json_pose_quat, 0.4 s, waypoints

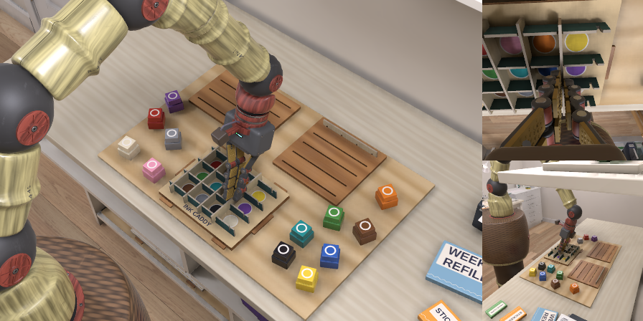R 441 -247 886, -29 18 -94, -53 -85 0, 2. Base. Camera -449 -526 2109, 61 18 -77, 20 -98 -7
{"arm": {"position": [0.441, -0.247, 0.886], "rotation": [0.047, -0.946, 0.274, 0.165], "gripper": 0.002}, "base": [0.000, 0.000, 0.000]}

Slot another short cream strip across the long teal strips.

{"arm": {"position": [0.441, -0.247, 0.877], "gripper": 0.000}}
